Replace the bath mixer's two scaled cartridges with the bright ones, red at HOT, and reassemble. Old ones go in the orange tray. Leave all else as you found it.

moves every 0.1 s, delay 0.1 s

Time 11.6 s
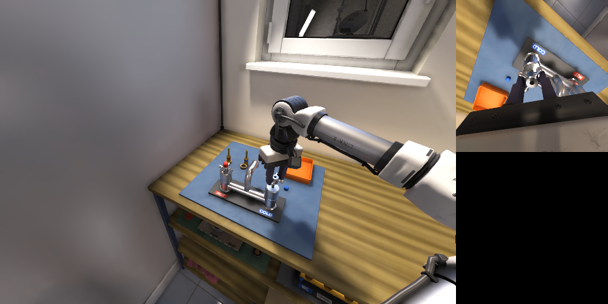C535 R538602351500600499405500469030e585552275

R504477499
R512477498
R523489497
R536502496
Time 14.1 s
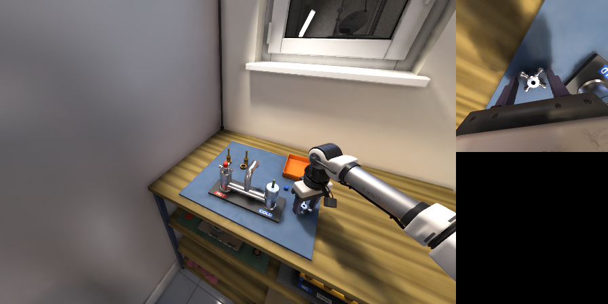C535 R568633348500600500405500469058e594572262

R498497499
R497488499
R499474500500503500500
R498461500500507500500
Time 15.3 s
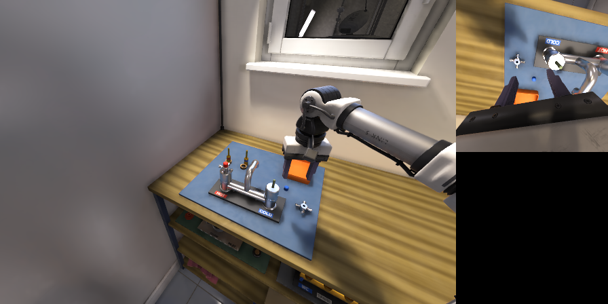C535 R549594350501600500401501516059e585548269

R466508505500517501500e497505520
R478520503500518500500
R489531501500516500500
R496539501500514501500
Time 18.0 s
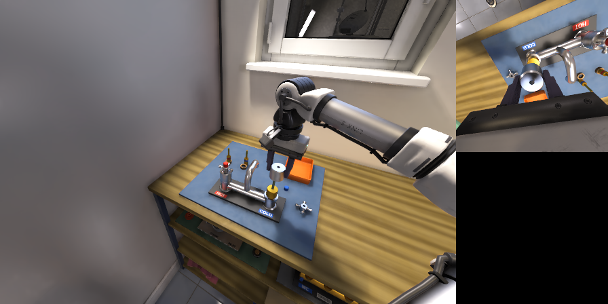C535 R540590348501600500424500564044e584547272

R516515474499517500500
R519528470499517500500
R519535470500517500500
R518540471500517500500
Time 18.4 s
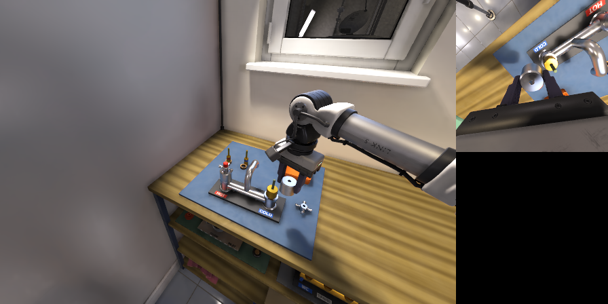C535 R548602336501600500442501582044e588549258

R517541474500517500500
R514544478500517500500
R511545482500516500500
R507541489500514500500
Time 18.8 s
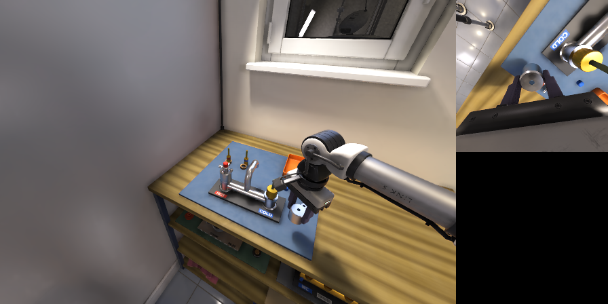C535 R553621327501600500463501593044e591555246

R504534494500511500500
R502523498500507500500
R501513499
R500505500
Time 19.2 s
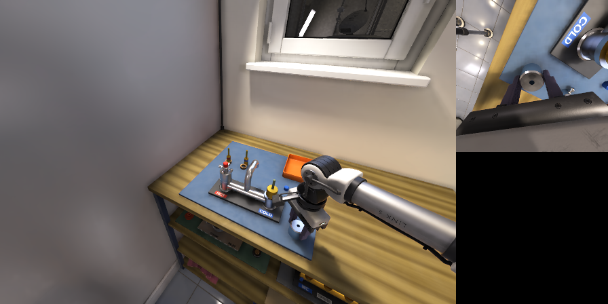C535 R554629326501600500472500596044e592559245

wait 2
R500502500500499500515
hold
R500501500500500500500
hold
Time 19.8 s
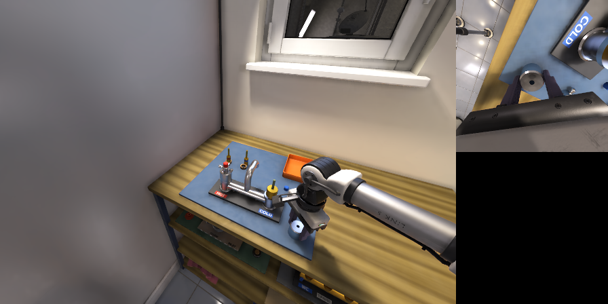C535 R554629326500600499471501596059e592559245

hold
hold
R500494500500504500500e500500500
R500485500500512500500
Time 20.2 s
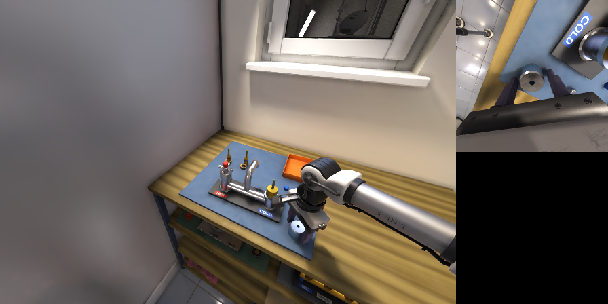C535 R554628326500600500476501597059e592559245

R498472503500517500500
R495459509500519500500e498492508
R490454516500519500500e498494519
R485456524500519500500e499497530
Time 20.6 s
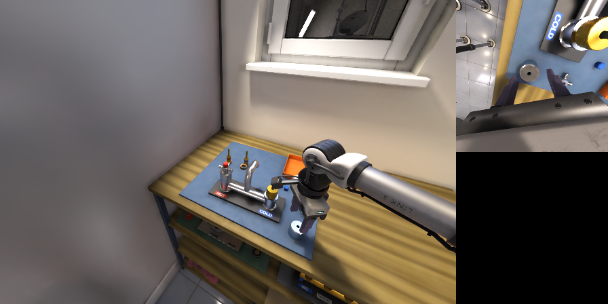C535 R552613330501600500500500600059e591555248

R480459530500519500500e494489539
R478463534500519501500
R478469535500519500500e486482541
R479478533500519500500e489494541
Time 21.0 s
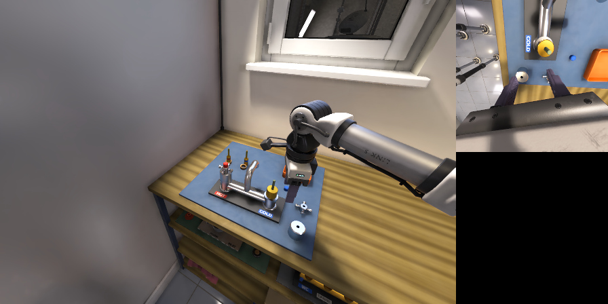C535 R542596345501600499531500595059e587548265

R483495527500519500500e492500532
R490513517500520500500
R495529509500520500500
R498541503501519500500
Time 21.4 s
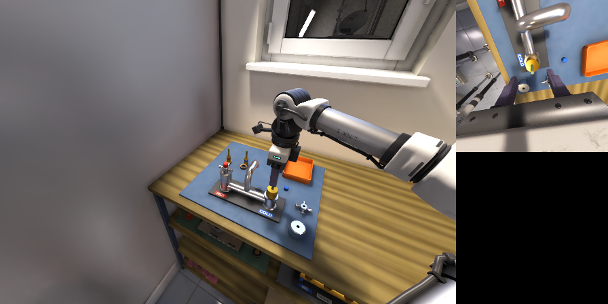C535 R538601351501600499554501584059e584549275

R500542501501514500500
R501532500501507500500
R500518500
R500508500
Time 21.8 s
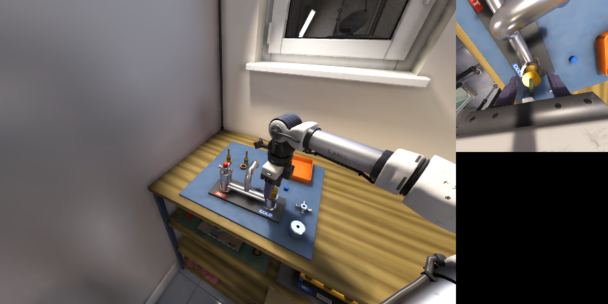C535 R538615351501600500565500576059e585552275

hold
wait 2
R500499499500500500460
R500499499500500500460
R500500499500500500460
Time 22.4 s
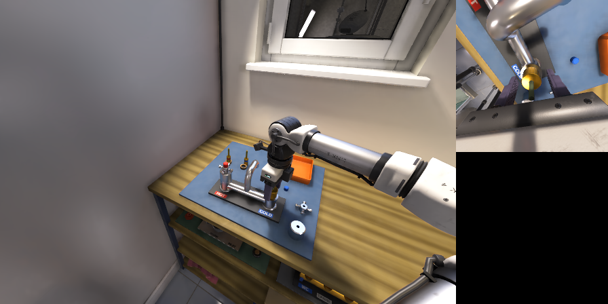C535 R538615351501600500564500576059e586552275

hold
R500500500500500500460
R500500500500500500460
R500500500500500500490
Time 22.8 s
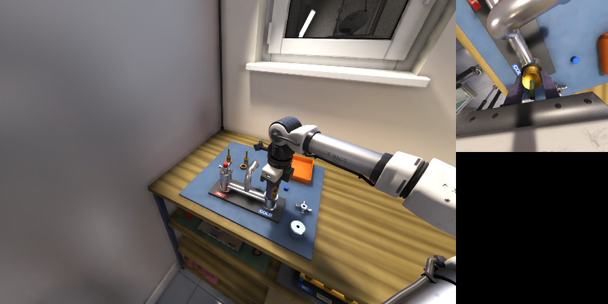C535 R538615351501600500564500576035e586552275

R500500500500500500490
R500500500499488500490
R500500500499465500500e505515503
R500500500499449500500
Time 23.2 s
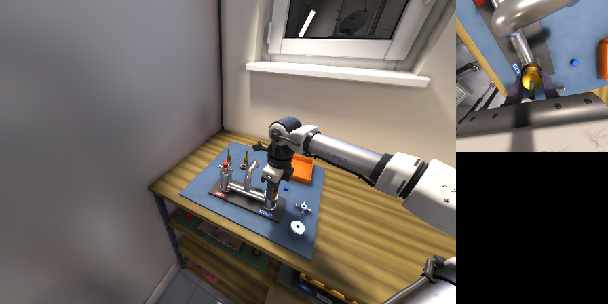C535 R538615351501600500537500593035e587555275

R500500500499444500500
R500500500499443500500
R500500499499442500500
R500500499499442499500e503518505
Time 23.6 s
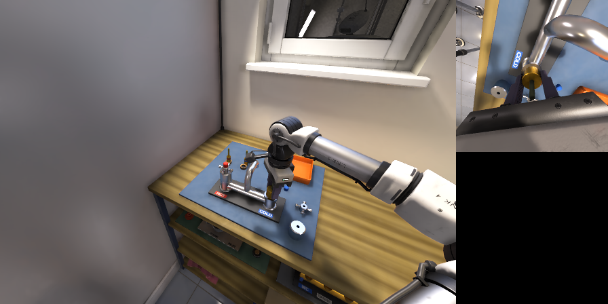C535 R538615351500600500456500590035e588562276

R500500499499443499500
R500500499499443499500
R500500499500443499500
R500500498500442499500
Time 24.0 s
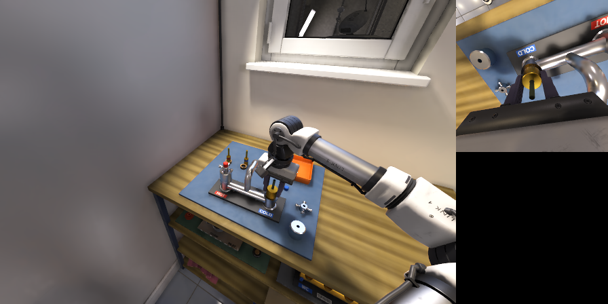C535 R538615351500600500407500537035e589569278

R500500498500442499500e500497499
R501500498500443499500
R501500498500443499500
R501500498500442499500e501502499
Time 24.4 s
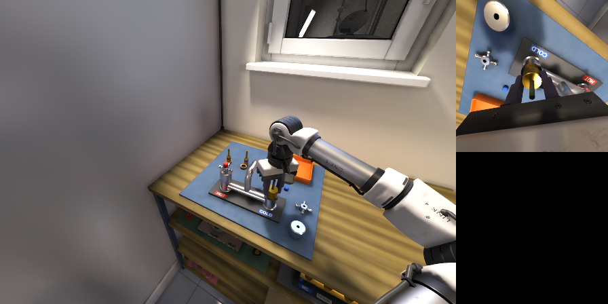C535 R538615351500600499410499456035e590571279

R501500499501442499500e500494497
R501500499501443499500
R502500499501443499500
R502500499501443499500e500495497
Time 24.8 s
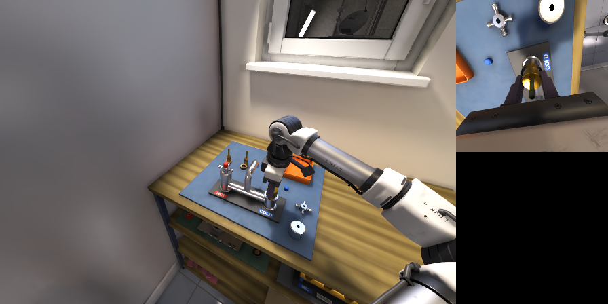C535 R538615351500600499473499404035e589571280

R502500499501443500500
R502500499501443500500
R502500500501442500500e500497498
R502500500501442500500e500492496
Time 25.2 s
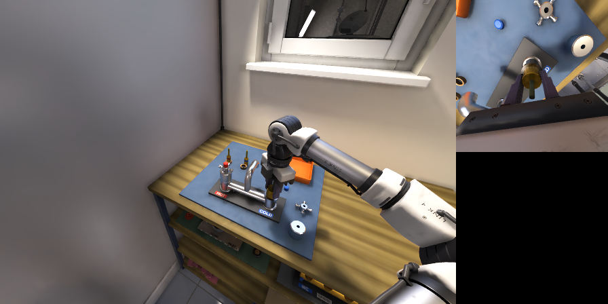C535 R538615351501600499553498415035e589570279

R502500500501443500500
R501500500501443500500e501502498
R501500500501443501500e500496497
R501500500500443501500
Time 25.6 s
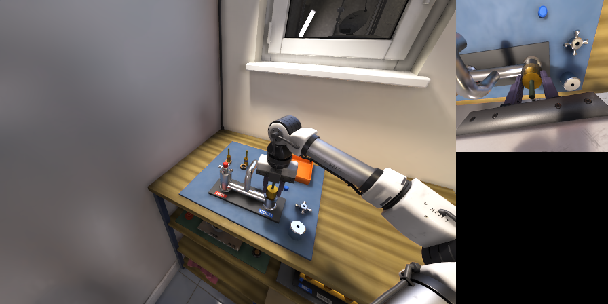C535 R538615351501600499598499483035e589569279

R501500500500443501500
R501500500500455501500
R501500500500477501500
hold
